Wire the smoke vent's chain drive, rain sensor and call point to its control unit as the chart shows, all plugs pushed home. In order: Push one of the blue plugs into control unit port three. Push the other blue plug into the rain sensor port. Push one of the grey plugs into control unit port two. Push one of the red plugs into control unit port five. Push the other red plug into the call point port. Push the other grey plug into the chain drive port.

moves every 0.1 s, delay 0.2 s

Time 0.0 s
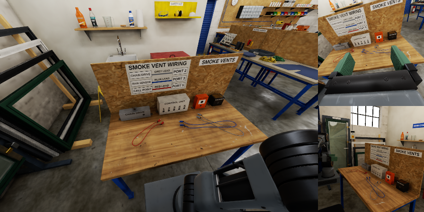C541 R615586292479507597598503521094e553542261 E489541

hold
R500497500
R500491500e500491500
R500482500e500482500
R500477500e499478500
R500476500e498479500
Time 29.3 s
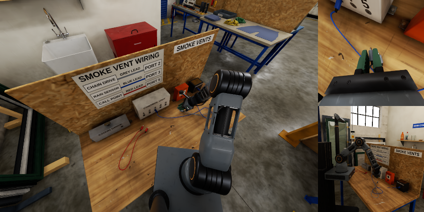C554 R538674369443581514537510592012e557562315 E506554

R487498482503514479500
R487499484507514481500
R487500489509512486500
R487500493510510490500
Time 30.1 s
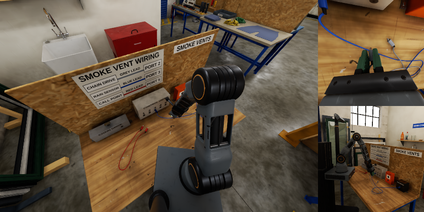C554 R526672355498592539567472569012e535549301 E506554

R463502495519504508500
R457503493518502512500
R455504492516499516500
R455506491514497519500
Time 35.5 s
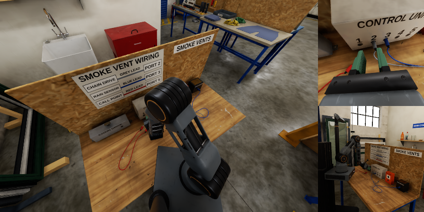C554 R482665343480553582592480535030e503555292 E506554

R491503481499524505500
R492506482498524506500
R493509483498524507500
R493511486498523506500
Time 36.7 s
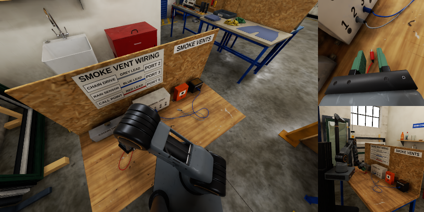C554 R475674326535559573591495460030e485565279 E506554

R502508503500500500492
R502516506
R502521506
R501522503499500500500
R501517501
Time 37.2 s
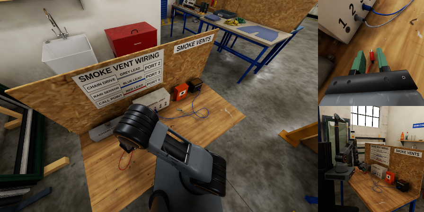C554 R475678327535559573591495460030e483568281 E506554

R500510501
R500504500
R500502500
hold
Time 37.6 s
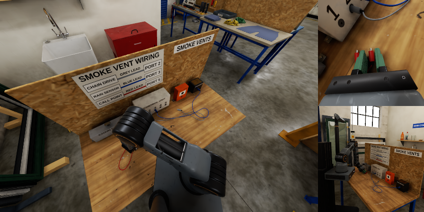C554 R475685328535559573591495460022e480574283 E506554

R500502500500500500478
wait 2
R500502500499500500500
hold
R503502499
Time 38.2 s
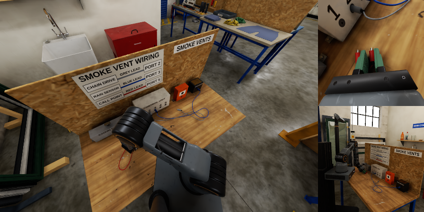C554 R475685328535559573591496460018e480574283 E506554

hold
hold
R503494500499500501500
R504485502500499501500
R508479510501494499500
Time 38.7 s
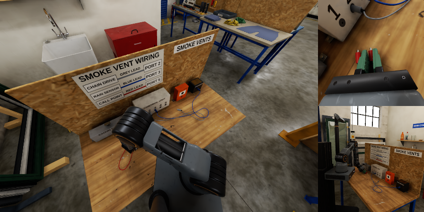C554 R475685328535559573591496460012e480574283 E506554

R515480518501488496500
R522484525501483494500
R526487529501481492500
R529491530500481492500
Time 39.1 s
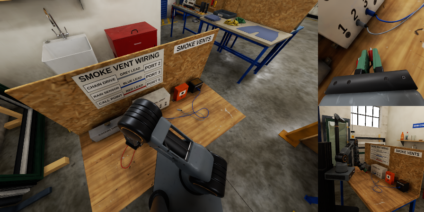C554 R480677334527558577596493472012e486567284 E506554

R531494529499481492500
R532497527499481493500
R533498526498482495500
R533500525498483496500
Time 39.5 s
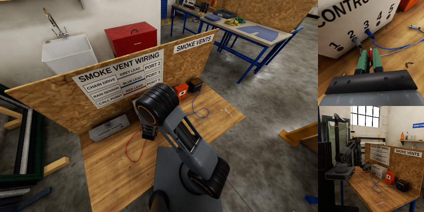C554 R491673346512556582598483497012e498562295 E506554

R533501524498483497500
R533503523499483497500
R532504521500483497500
R527506520500484498500
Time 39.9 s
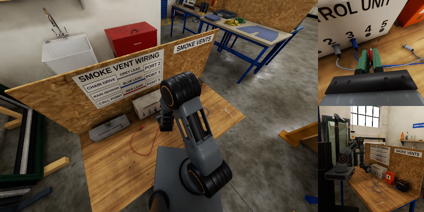C554 R507673358492559580593476527012e514560307 E506554

R520507520501486499500
R510508519502489499500
R502508517502493500500
R499505510501496500500
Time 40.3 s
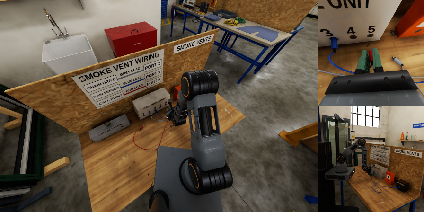C554 R518676367476559577584473547012e531562316 E506554

R499501503
hold
R499500500
hold
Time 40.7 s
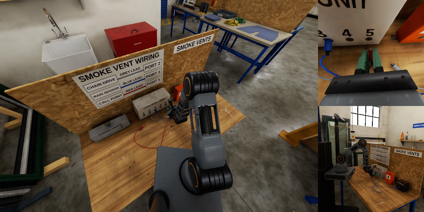C554 R518678371472558577582473551012e534565319 E506554

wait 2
R497498504499501499500
R494496507
R492496509498501499500
R494497509
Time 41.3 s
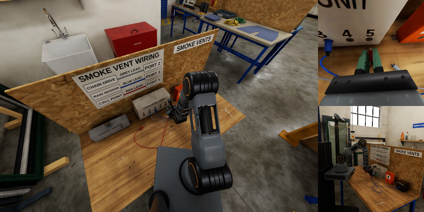C554 R517678371472558577582473550012e533565318 E506554

R495499508
R496500507
R494500510
R492500513
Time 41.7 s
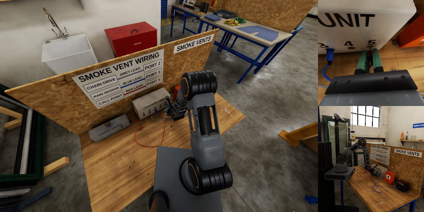C554 R514677375474560576582473550012e531564317 E506554

R493500512
hold
R498499503
R500499500
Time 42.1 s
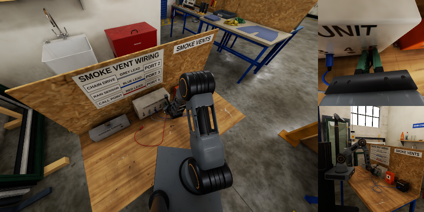C554 R512677378475561575582473550013e530565318 E506554

R500499499
hold
R500499500
hold
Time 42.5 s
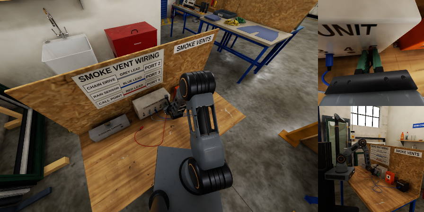C554 R513677377474560576582473550012e531565317 E506554

R500499500501500500518
hold
hold
hold
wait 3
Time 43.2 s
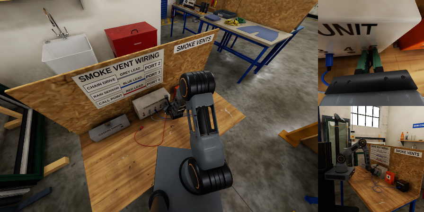C554 R513677377474560576582472550012e531565318 E506554

hold
hold
hold
R502494494
R502487486
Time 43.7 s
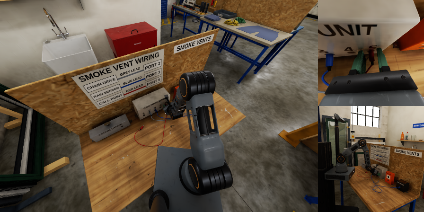C554 R513677378474559576582472550030e531565318 E506554

R498482478499503501500
R491480473499507502500
R481482470501511502500
R473486469502514503500
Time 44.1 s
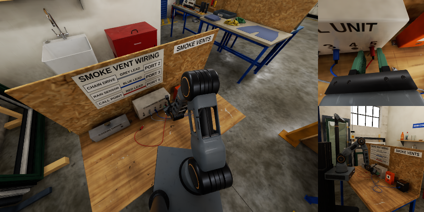C554 R513672372475560576583473548030e530560313 E506554

R469491470502515503500
R467494472503515503500
R467496474503515503500
R467497475504516503500
